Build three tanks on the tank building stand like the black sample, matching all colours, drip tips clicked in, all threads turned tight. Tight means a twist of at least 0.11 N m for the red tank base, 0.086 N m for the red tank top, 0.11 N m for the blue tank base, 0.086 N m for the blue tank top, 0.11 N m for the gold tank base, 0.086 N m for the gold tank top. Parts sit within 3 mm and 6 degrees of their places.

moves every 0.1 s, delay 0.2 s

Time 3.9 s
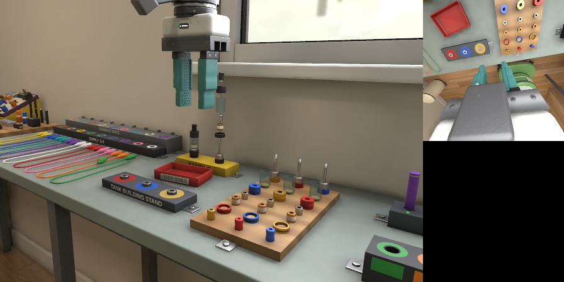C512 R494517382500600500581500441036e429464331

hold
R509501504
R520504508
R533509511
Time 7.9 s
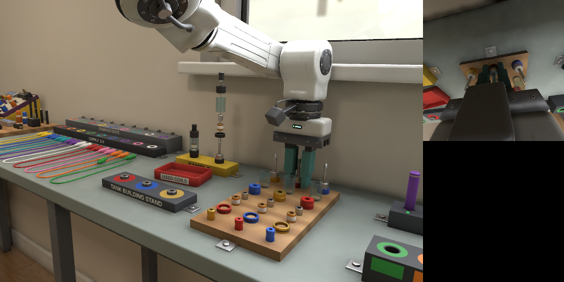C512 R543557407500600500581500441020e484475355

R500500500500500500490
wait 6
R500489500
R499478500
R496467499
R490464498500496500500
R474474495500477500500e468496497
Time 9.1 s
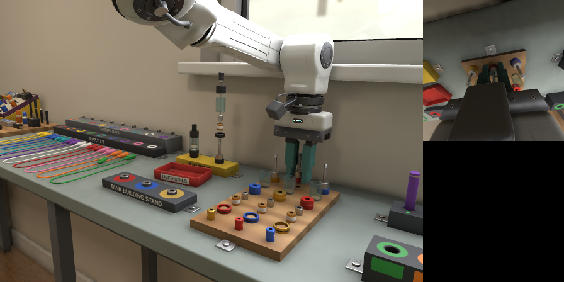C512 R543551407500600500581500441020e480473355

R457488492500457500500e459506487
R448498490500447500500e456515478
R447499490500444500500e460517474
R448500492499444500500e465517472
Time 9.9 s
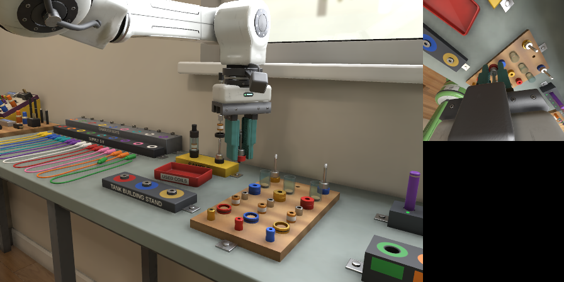C512 R508542400500600500583500556020e451482337

R448502505500444500500e487512478
R448503510500445501500e492509483
R449504514500445501500e496506490
R452505518500444500500e499502496
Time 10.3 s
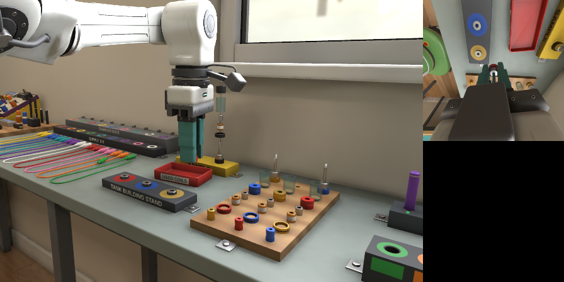C512 R486543401500600500516500599020e446487327

R454507521500444500500e501500502
R460509521500445501500e504498506
R467511519500448501500e506498508
R479511514501467501500e505497507
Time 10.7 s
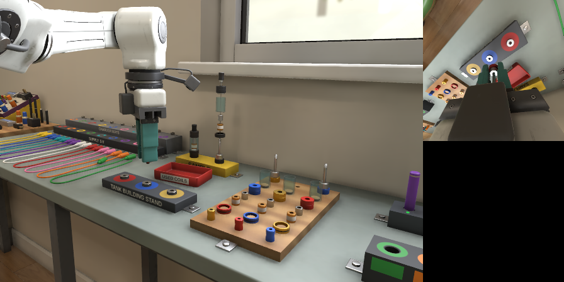C512 R465546407501600499439501580020e446487327

R488511508501488501500
R496508504
R499504501
hold
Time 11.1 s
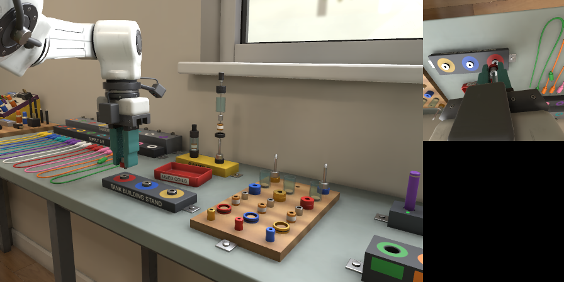C512 R457551412500600500413500550020e448486330

R500500500500500500500
hold
hold
hold
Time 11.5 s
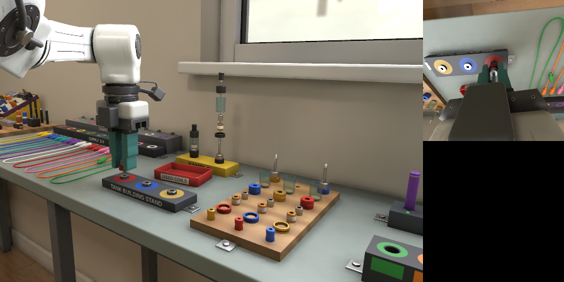C512 R457551412500600500413500550020e448486330

hold
R500502500
R500504500
R500505499
R500503500
R500503500
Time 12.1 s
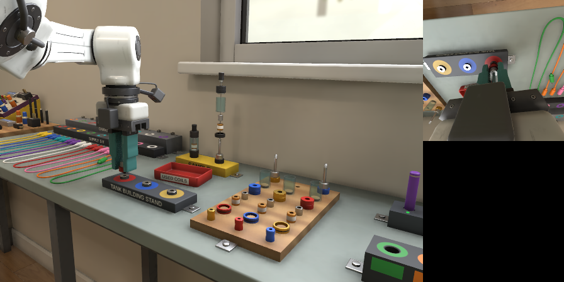C512 R457553412500600500413500550020e448487330

R500502500
hold
hold
R501501500
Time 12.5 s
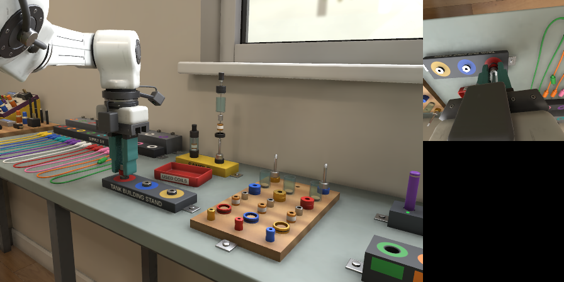C512 R457554412500600500413500550020e449487330

R501502500500503500500
R501501500500522500500
R501501500500542500500
R500501500500553499500e492492503
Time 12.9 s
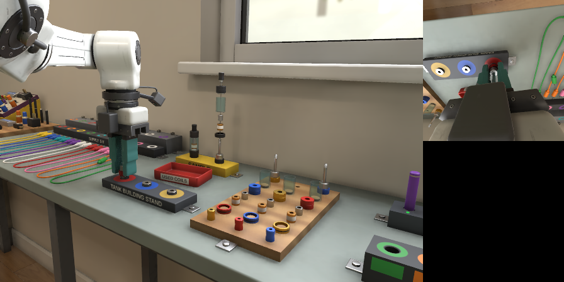C512 R457554412500600500420500560020e448487330

R500501500500555499500
R500501500500555500500
R501501500500555500500e494491503
R501501500500555500500
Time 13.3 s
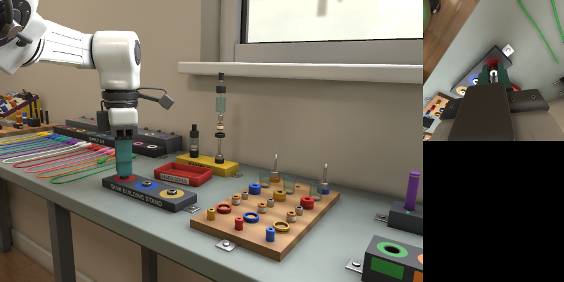C512 R457554412500600500484500599020e446484330

R501501500500555500500
R500501500500554500500
R500501500499554500500e495492503
R500501499499555500500
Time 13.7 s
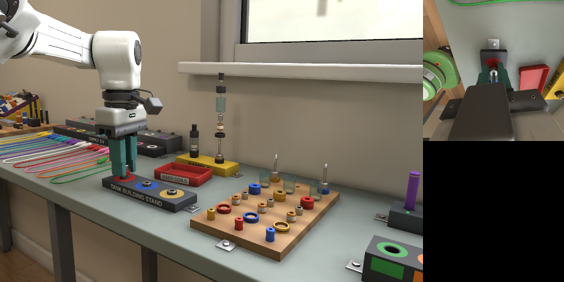C512 R457554412500600500559500581020e443481331

R500501499500555500500
R500501499500554500500e495491504
R500501499499554500500
R500501499499555500500
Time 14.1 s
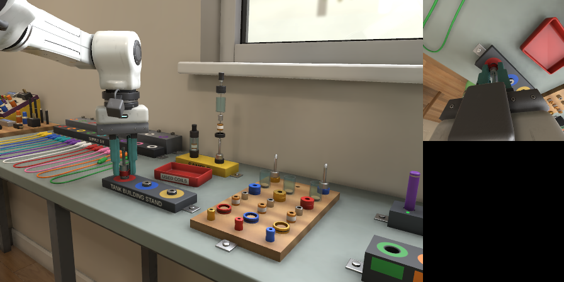C512 R457554412500600501599500515020e441477333

R500501499500555500500
R500501499500555500500
R500501499499554500500e497492504
R500501499499554500500
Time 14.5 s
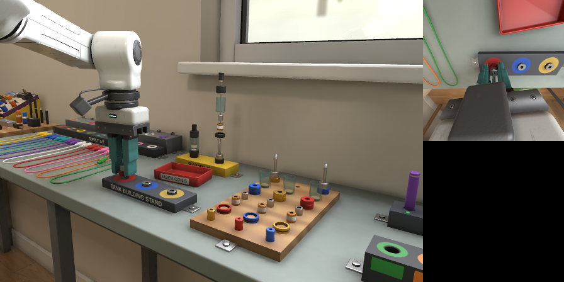C512 R457554412500600501580500440020e440475333

R500501500500555500500
R500501500500555500500
R500501500500555500500e498493504
R500501500500554500500
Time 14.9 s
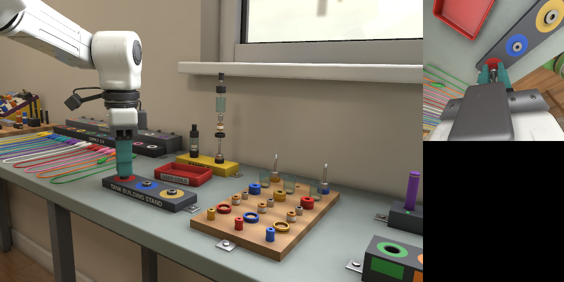C512 R457554412500600500513500401020e438472335

R500501500500554500500
R500501500500555500500
R500501500500555500510
R500501500500555500508e499493504
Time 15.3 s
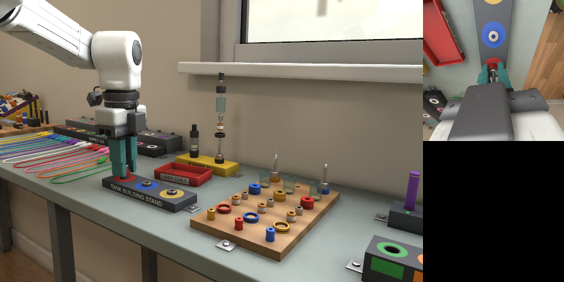C512 R457554412500600500439500421020e438470336

R500501500500551500500
R500501500500533500500
hold
hold
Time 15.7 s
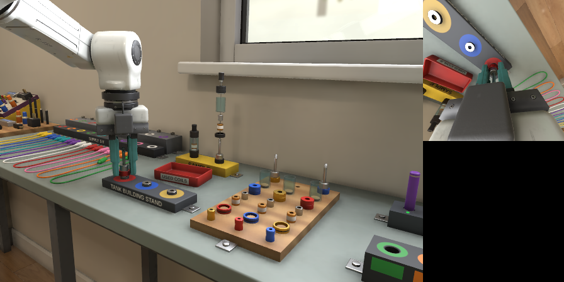C512 R457555412500600500403500476030e437468337

hold
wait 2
R500499500500477500500
R500499500500454500500
R500500500500443500500e501504499
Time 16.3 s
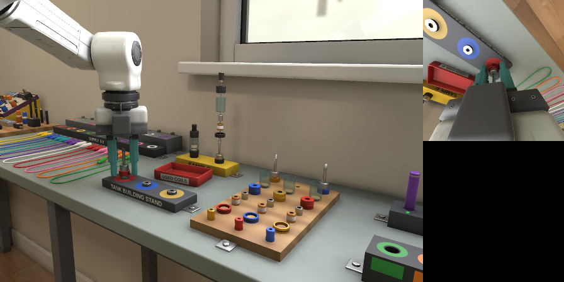C512 R457555412500600500403500474028e437468336

R500500500500442501500
R500500500500442501500
R500500499500442500500
R500500499500442500500e502505498
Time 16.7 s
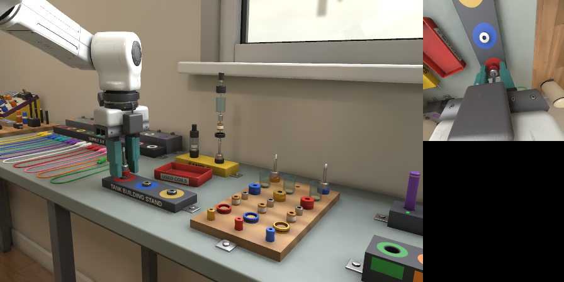C512 R457554412500600500452500412028e438470336

R500499500500442500500
R500499500500443500500
R500500500500443500500
R500500500500442500500e503505499
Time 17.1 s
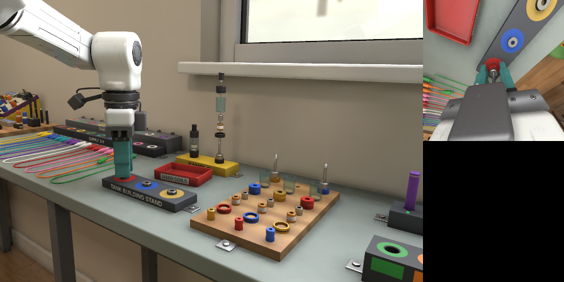C512 R457554412500600500533500406028e439473334

R501500500500442500500
R500499500500442501500
R500500500500442501500
R500500500500442500500e503506498
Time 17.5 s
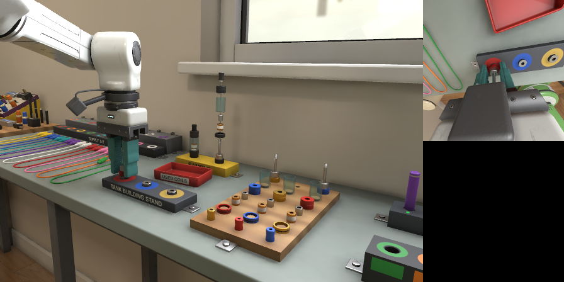C512 R457555412500600500592500462028e440476333

R500500499500442500500
R500499500500442500500
R501500500500443500500
R500500500500443500500e504506498
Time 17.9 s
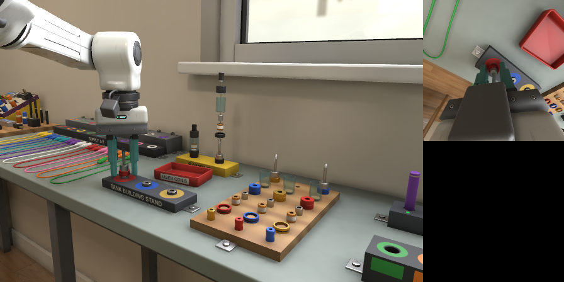C512 R457554412500600500590500543028e442479332

R500500499500442500500
R499499500500442501500
R500500500500442501500
R500500500500442500500e505507497
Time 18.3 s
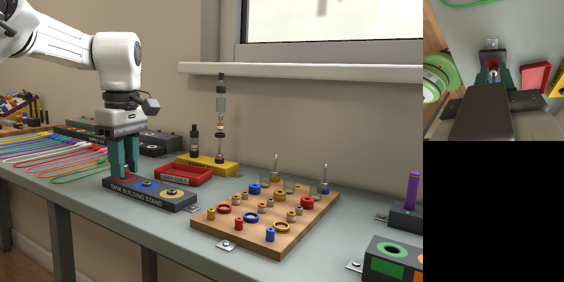C512 R457554412500600500529500596028e444482331

R500500500500442500500
R500499500500443501500
R501500499500443501485e507508497
R500500499500442500500
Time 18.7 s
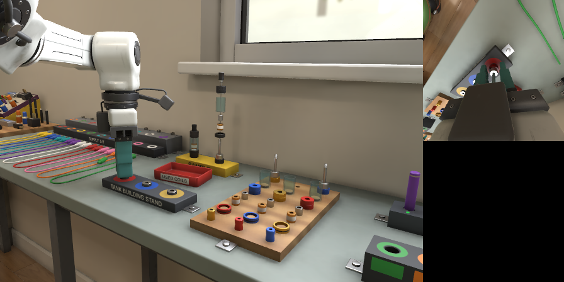C512 R457555412500600500448500585028e447485330

R500500500500446500500
R501500500500465500500
hold
hold
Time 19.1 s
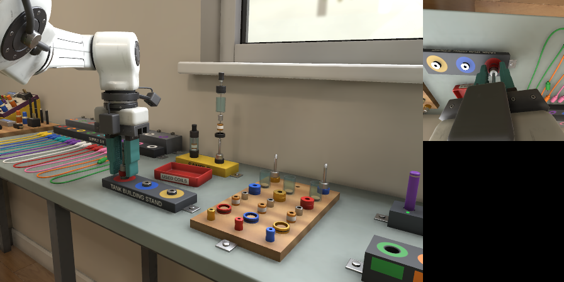C512 R457555412500600500403500524021e450488329

hold
hold
R500499500500500500490
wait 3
R501499500500524500500e494494501
R501499500500547500500
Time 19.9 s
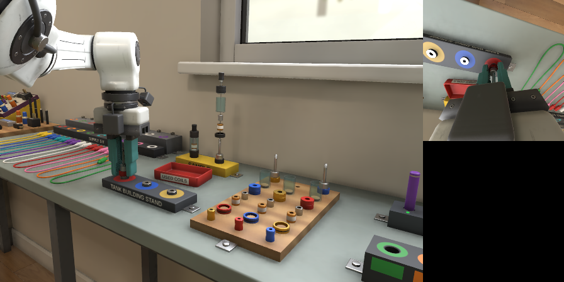C512 R457555412500600500402500519020e450489329

R500499500500557500500
R500499500500557500500e492492502
R500499500500558500500
R500499500500558499500
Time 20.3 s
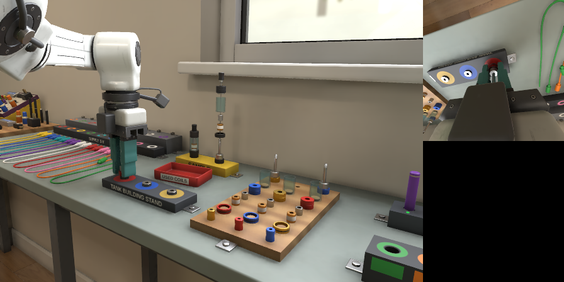C512 R457555412500600500440500580020e447485330

R501499500500558499500e492491502
R501499500500558500500
R501499500500558500500
R500499500500558499500
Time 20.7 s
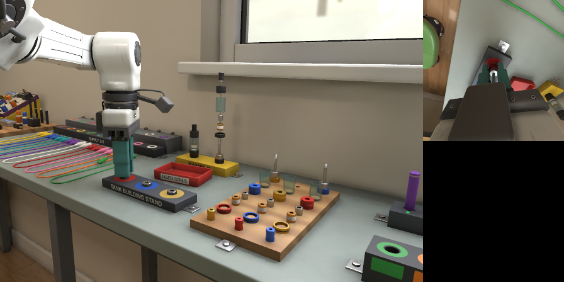C512 R457555412500600500520500598020e444482331

R500499500500558499500e493490503
R500499500500557500500
R500499500500557500500
R500499500500558500500
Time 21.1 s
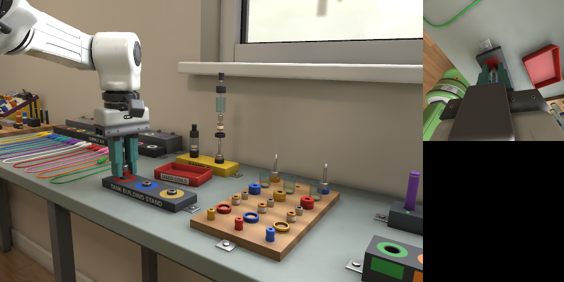C512 R457555412500600500586500551020e442478332

R500499500500558500500e495491504
R500499500500558500500
R500499500500558500500
R500499499500558500500
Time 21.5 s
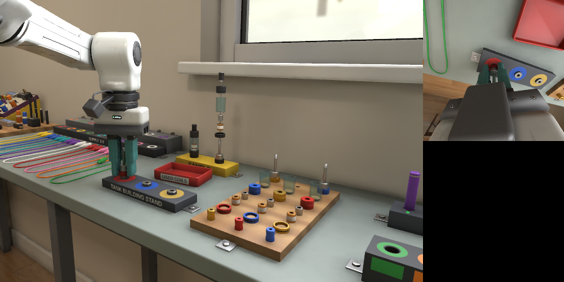C512 R457555412500600500596500471020e440475334

R500499500500558500500e497492504
R500499500500558500500
R500499500500558500500
R500499500500558500500
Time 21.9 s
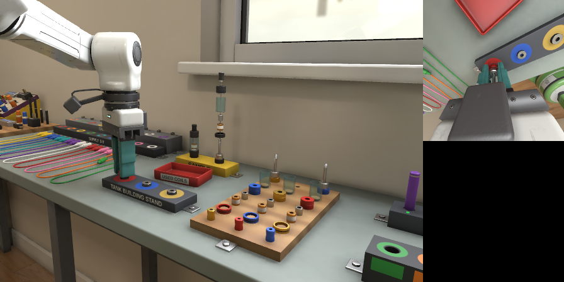C512 R457555412500600500542500409020e439473335

R500499500500558500500e497492503
R500499500500558500500
R500499500500558500500
R500499500500558500510
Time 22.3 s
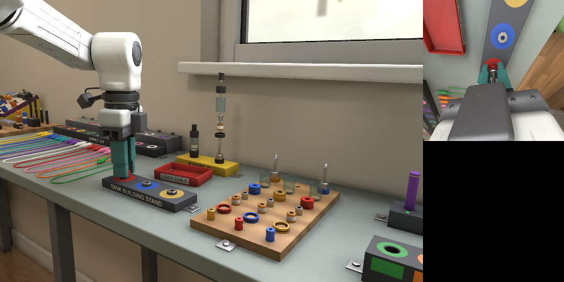C512 R457555412500600500460500408020e438470336

R500499500499557500509e499493504
R500499500500554500500
R500499500500535500500
hold
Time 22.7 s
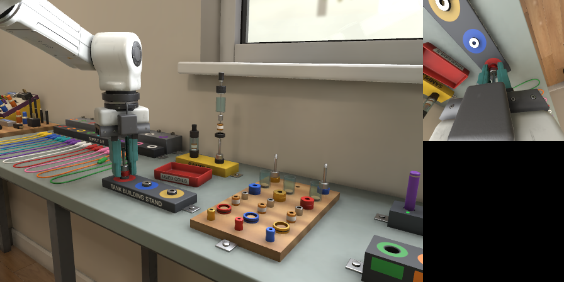C512 R457555412500600500406500466020e437468337

hold
R500500500500500500500
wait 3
R500499499500477500500
R500499499500453500500e500502498
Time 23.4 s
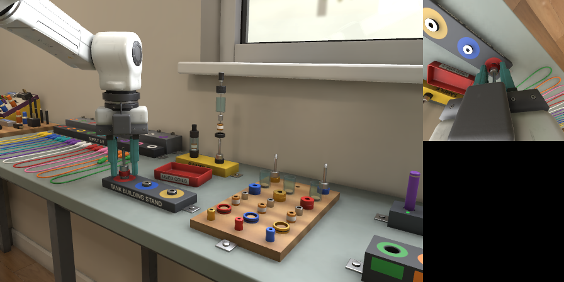C512 R457555412500600500403500477029e437468337

R499500499500443500500
R500500500500442500500
R500500500500442500500
R500500500500442501500e502504499
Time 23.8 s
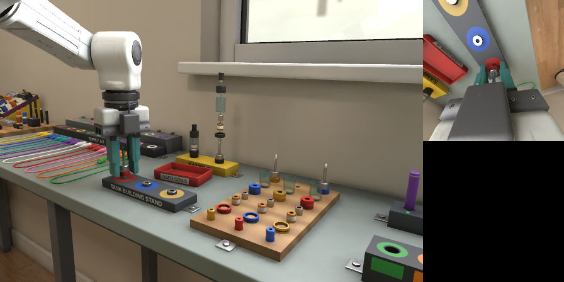C512 R457555412500600500435500424029e438470336

R500500500500442501500
R500499500500443500500
R500499500500443500500e502505498
R500500500500442500500
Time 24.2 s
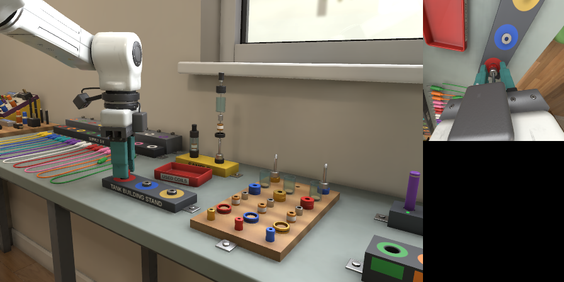C512 R457555412500600500513500401029e438472335

R501500500500442500500
R501500500500442500500e503506498
R500499500500442500500
R500499500500442501500
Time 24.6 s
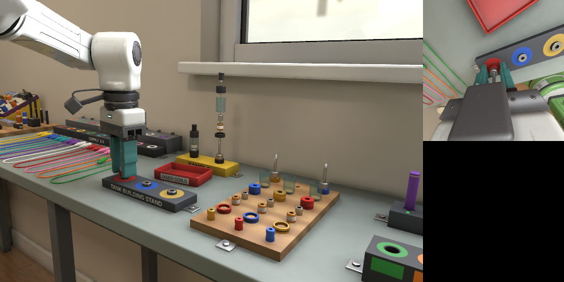C512 R457555412500600500582500443029e440475334

R500500499500442500500
R500500499500443500500e504506498
R499500500500442500500
R500500500500442500500
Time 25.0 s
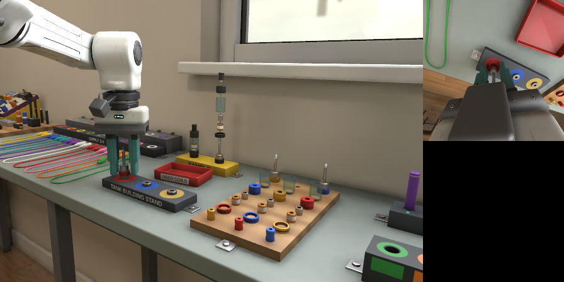C512 R457555412500600500597500523029e441478332

R501500499500442500500e504507498
R500499500500442501500
R500499500500443501500
R501500500500443500500
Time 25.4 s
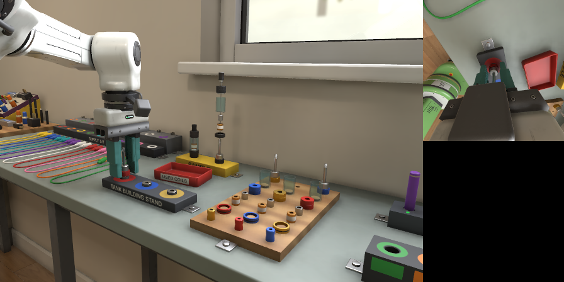C512 R457554412500600500548500588029e443481332

R500500500500442500500e506507497
R500500500500442500500
R500500500500442500500
R500500500500442501484e506507497
